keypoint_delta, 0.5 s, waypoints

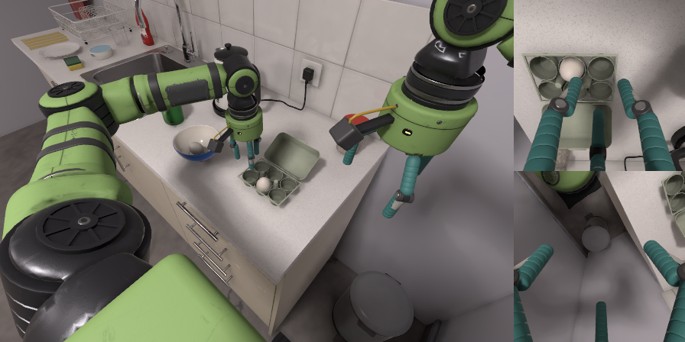R 185 283 235, 0 100 0, -74 0 68, 102. L -22 462 469, 5 100 4, -97 3 25, 47. Camera 579, 0 74 67, 100 0 0

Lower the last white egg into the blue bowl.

R500500500500500500500500500 L546500479488499486489504491
